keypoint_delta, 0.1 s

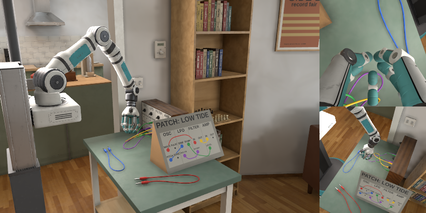R -188 581 1538, -5 92 -39, -67 26 69, 22, tips 0 -14 147, 15 -5 146, 9 13 147, -16 22 147, -25 -8 147. Base. Camera 735, 0 27 96, 100 1 0

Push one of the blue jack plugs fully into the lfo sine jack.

R504503493474503502478501518t500500500i500500500m500500500r500500500l500500500 B500500500
